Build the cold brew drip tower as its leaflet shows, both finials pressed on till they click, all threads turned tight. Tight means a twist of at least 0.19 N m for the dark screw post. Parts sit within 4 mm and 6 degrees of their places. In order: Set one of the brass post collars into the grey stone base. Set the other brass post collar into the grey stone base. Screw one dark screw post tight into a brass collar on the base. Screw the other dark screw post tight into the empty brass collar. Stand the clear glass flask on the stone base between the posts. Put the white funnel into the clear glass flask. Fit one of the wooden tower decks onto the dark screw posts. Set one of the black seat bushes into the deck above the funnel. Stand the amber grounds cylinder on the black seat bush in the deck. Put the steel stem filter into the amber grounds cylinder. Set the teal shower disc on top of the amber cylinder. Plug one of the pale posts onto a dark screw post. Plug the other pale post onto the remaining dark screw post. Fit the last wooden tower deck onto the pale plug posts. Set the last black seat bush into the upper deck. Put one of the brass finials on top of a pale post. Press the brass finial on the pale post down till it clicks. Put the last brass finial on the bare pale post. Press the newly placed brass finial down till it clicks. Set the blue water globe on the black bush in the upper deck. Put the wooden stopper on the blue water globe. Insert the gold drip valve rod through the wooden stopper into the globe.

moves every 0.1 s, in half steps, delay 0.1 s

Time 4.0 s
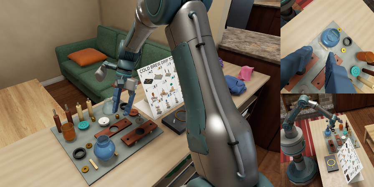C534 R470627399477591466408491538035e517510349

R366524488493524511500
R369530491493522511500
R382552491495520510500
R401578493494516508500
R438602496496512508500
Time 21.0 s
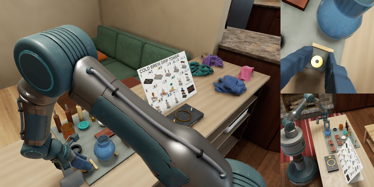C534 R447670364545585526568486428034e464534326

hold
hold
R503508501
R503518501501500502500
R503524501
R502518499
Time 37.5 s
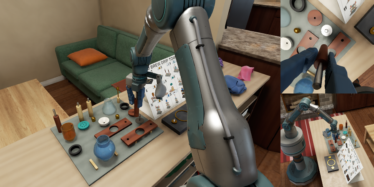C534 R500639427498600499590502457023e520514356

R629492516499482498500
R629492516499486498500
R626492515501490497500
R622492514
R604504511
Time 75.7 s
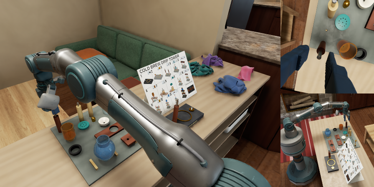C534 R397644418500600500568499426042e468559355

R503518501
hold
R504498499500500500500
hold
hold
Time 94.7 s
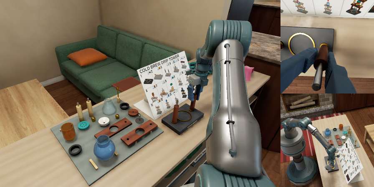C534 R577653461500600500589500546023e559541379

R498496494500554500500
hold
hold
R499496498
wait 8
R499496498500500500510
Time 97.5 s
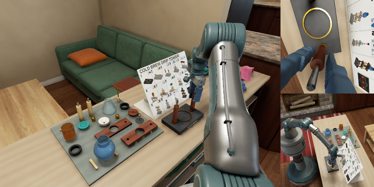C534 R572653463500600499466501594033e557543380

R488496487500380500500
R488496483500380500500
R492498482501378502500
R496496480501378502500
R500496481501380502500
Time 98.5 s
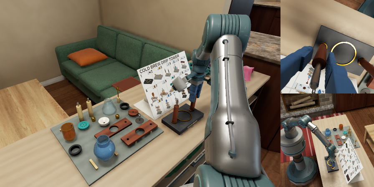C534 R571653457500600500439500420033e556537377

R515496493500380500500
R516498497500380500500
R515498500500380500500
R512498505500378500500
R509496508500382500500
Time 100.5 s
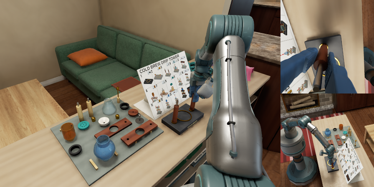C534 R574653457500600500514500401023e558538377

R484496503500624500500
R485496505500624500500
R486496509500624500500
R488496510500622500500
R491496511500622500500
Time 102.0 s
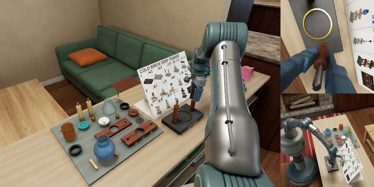C534 R574653462500600499493501600023e558543380

R509496495499624498500
R506496494499624498500
R505496490499624498500
R503496489499620498500
R501496489500610500500
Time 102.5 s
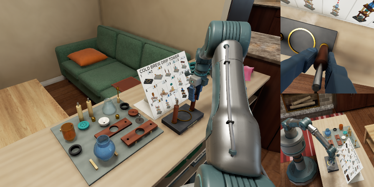C534 R576653461500600500584500554023e559542379

R499496490500590500500
R496496495500552500500
hold
R496496499
hold
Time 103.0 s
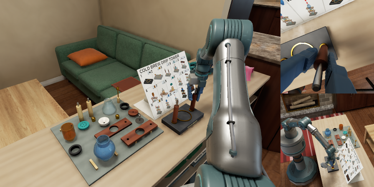C534 R577653460500600500600500506023e559540378

R499496498500500500500
hold
hold
hold
R499496496500500500500
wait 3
R499496498500500500510
R497496499500502500500
R496496499500504500500
hold
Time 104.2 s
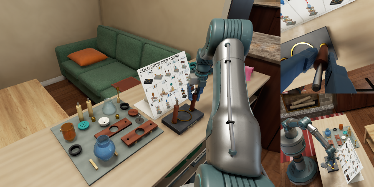C534 R577653460500600500600500507024e559540378

R496496499500500500500
R496496501500472500500
R497496505500436500500
R495498510500404500500
R493498513500388500500
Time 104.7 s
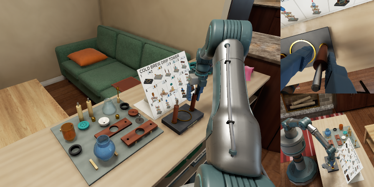C534 R577653460500600499597500525033e559541379

R493498511501380502500
R490496507501378502500
R485496505503378501500
R482496502502380499500
R482496497502380499500
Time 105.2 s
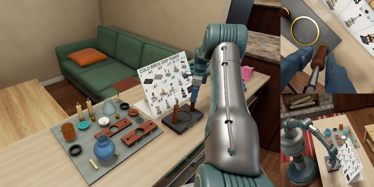C534 R575653464500600499527501596033e558544381

R485496492501380502500
R486496490501380502500
R488496487501378502500
R487498485500378500500
R491498484500380500500
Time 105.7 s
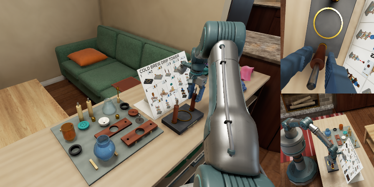C534 R571653463500600500429500570033e556542380

R494496481500380500500
R498494482501380502500
R502496480501378502500
R505498482500378500500
R509498482500380500500
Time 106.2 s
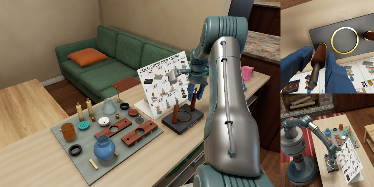C534 R570653459500600500404500471033e556538378

R510496486500380500500
R513498488498380501500
R514496491500378500500
R517498495500378500500
R516496499500378500500
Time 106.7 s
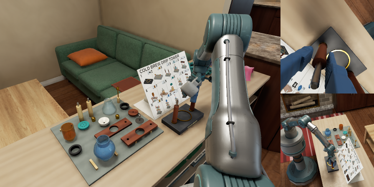C534 R572653456499600500480499402033e557537377

R514498504500380500500
R511496507502380499500
R507496508502388499500
R503496510502402499486
R500496508502438499500
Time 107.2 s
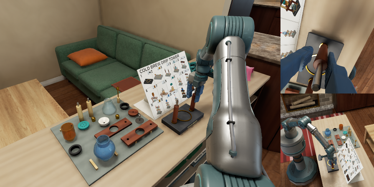C534 R576653457499600499575500434033e559538377

R497496503502474499500
hold
R496496499500502500500
R493496498500530500494
R492496494502566499500
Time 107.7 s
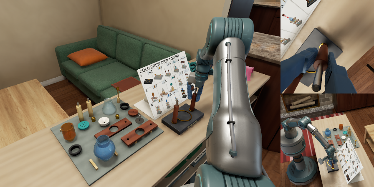C534 R577653458500600499591500458024e559539378

R489496493502596499500
R487496493500612500500
R486496494500622500500
R484496497500624500500
R483496499500624500500
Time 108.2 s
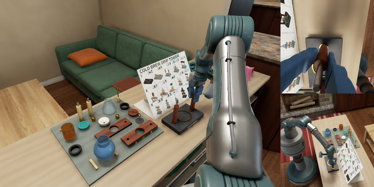C534 R575653457500600500533500406023e558538377

R484496503500622500500
R485496505500622500500
R485496507500624500500
R488496508500624500500
R488496510500622500500
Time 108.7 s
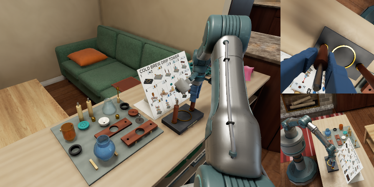C534 R572653457500600500433500426023e556538377

R493496511501622502500
R495496512501624502500
R497496511500624500500
R499496511502624499500
R501496510502624499500
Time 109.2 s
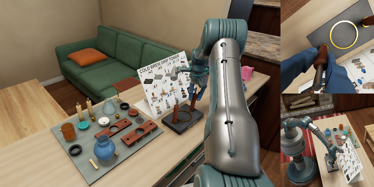C534 R571653460500600499403500524023e556541379

R505496509502624499500
R506496506502622499500
R508496504502622499500
R507496502501624497500
R508496500499624498500
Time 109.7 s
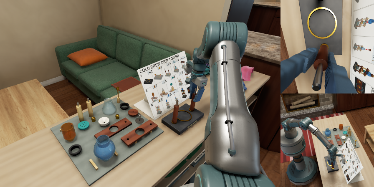C534 R573653462499600499474501597023e557543380

R507496496499624498500
R506496494499624498500
R506496492499624498500
R503496491499624498500
R501498489500616500500
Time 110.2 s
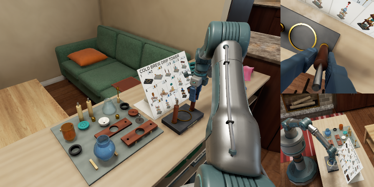C534 R576653461500600500572500569023e559542379

R499498490500602500500
R496496493500566500500
R495496497500530500500
hold
hold
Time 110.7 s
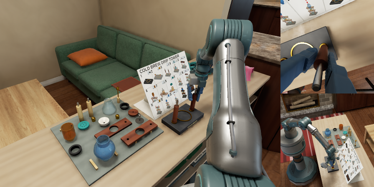C534 R577653460500600500600500506023e559540378

R499496498500500500500
hold
hold
hold
R499496496500500500500
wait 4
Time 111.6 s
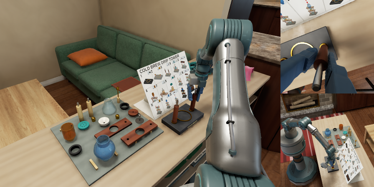C534 R577653460500600500600500507023e559540378

R499496498500502500510
R496496499
R496496499500502500500
hold
R496498501500486500500
R497498505500452500500
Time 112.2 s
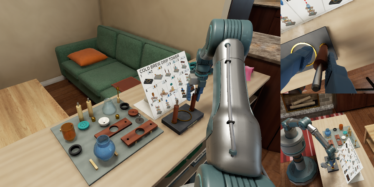C534 R577653460500600500600500506033e559540379

R497498509500418500500
R495496512500394500500
R493496511501384502500
R490496507501382502500
R487498504503382501500
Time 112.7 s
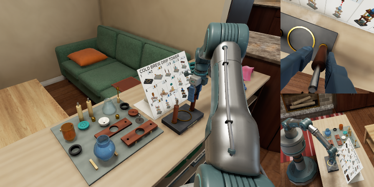C534 R576653463500600499564501577033e559543380

R484496503502380499500
R483496499502380499500
R482496497501382502500
R485496492501382502500
R486496490501382502500
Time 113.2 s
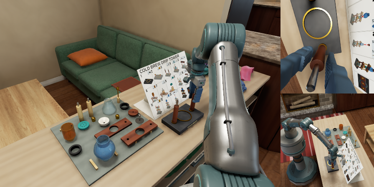C534 R572653464500600499465501594033e557543381

R487496485500380500500
R490498482500380500500
R493498483501380502500
R497496482501382502500
R500496481501382502500
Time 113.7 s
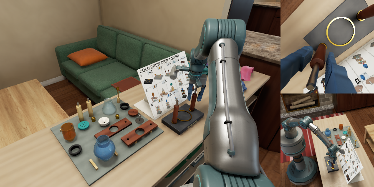C534 R570654461500600500401500516033e555540379

R502496480500382500500
R507498481500382500500
R508496485500380500500
R512496486500380500500
R513496489500382500500
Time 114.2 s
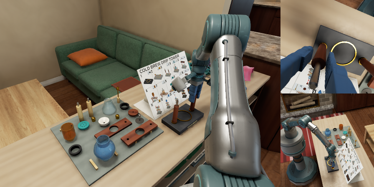C534 R571653457500600500438500422033e556537377

R515498493500382500500
R515498500500380500500
R513498502500386500500
R510496505500398500500
R506496505500422500479
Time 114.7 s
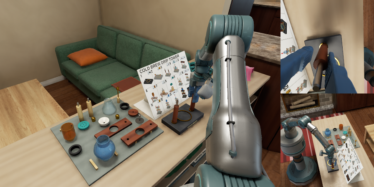C534 R575654456499600499535500406033e558537377

R502496506501460497500
R499496503501488497500
hold
R496496501500518500500
R493496498500552500500
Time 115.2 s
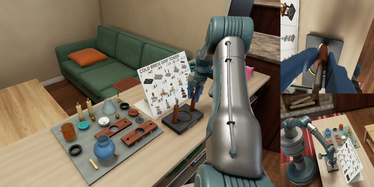C534 R575654457500600499558499419023e558538377

R491496499500586500500
R487496498500610500500
R485496500499620498500
R486496502499624498500
R487496504499626498500
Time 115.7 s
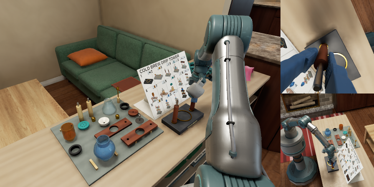C534 R573654457500600500479500402023e557538377

R487496506500626500500
R490496507500626500500
R492496509500626500500
R494496508500624500500
R497496509500622500500
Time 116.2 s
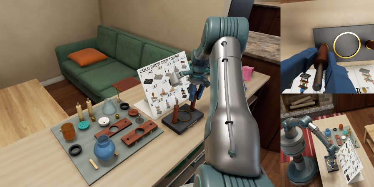C534 R571654459500600500403500475023e556539378

R499496509500622500500
R500496508500622500500
R502496508500624500500
R504496505500624500500
R503496503500618500500
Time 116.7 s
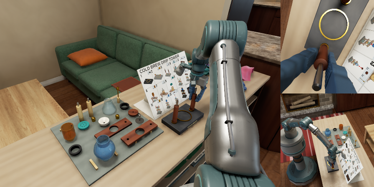C534 R572654462500600500425500566023e557541380

R504496501500606500500
R503496501500594500500
R502496499500586500500
R501496497500578500500
R501496497500568500500
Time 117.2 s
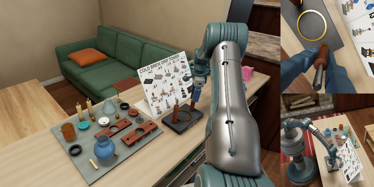C534 R575654462500600500514500599023e558543380

R499496496500562500500
R499496496500560500500
R499496496500556500500
R499496496500548500500
R497496497500534500500
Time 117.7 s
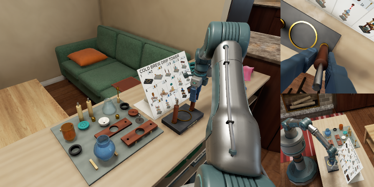C534 R576654462500600500562500578023e559542380

R496496499500518500500
hold
hold
R499496498
hold
hold
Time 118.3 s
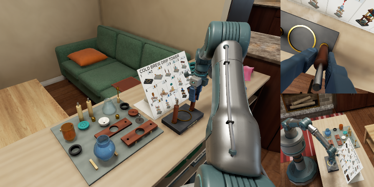C534 R576654461500600500571500571023e559542380

hold
R499496496500500500500
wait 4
R499496498500500500511
R496496499
R494496500
hold
hold
hold
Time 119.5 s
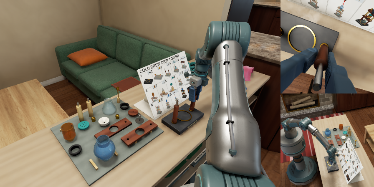C534 R576654461500600500571500570023e559542379

hold
hold
R497496497500484500500
R494496502500456500500
R493496504500428500500
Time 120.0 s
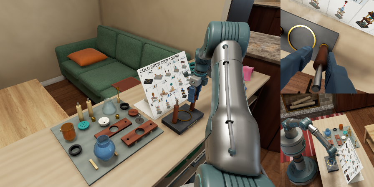C534 R576654462500600500566500575034e559542380

R490498503500412500500
R491498499500410500500
R490496495500416500500
R492496494501438502479
R496496495501470502500
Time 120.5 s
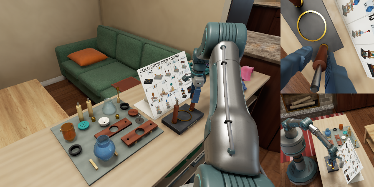C534 R574654463500600499505501600034e557543380

hold
hold
R501498497500502500500
R502498499500506500500
R504498499500524500500
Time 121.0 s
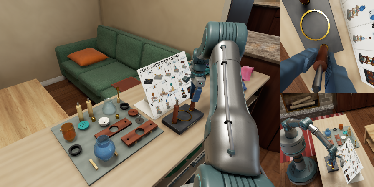C534 R573654463500600500492500600023e557543380

R506498498500552500500
R508498498500568500500
R507498496499568498500
R507496496499562498500
R506496494500560500500
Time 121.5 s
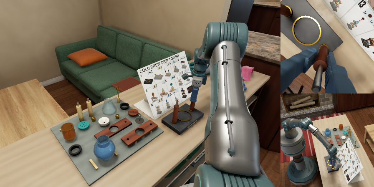C534 R574654463500600500537500593023e558543380

R506496494500556500500
R504496492497548499500
R502496493497534499500
R500496494500518500500
hold
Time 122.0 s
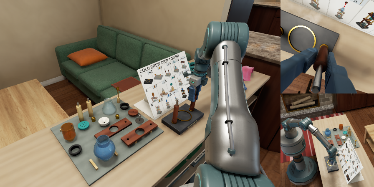C534 R575654462500600499570500572023e558542380

R500496494500502500500
hold
R499496496500500500500
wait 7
R499496496500500500511
hold
R501496496
hold
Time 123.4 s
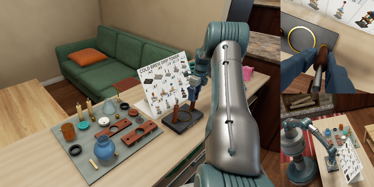C534 R575654462500600500570500571031e559542380

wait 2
R499496498
R498490501
R498470501
R499444498
R499412496500496500500
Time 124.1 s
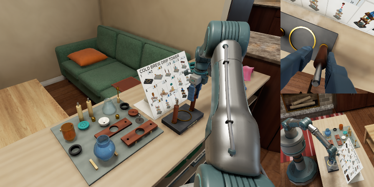C534 R576650463500600500570500571034e559542379

R494390494500488500500
R476386489500474500500
R452400481500458500532
R418438471500444500500
R392474463500434500500
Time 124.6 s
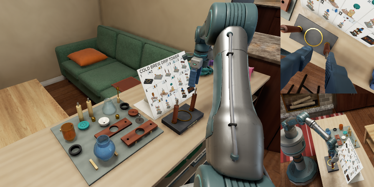C534 R569626461500600500553500585034e555529372

R377502457500426500500
R379512456500420500500
R384516459500418500500
R391516465498418501500
R392518471498418501500
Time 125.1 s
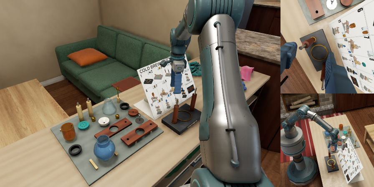C534 R539627451501600500487500599066e541520366

R394520475501418502500
R393518479501418502500
R395518485501420502500
R396520491499420503500
R396522495501418502500
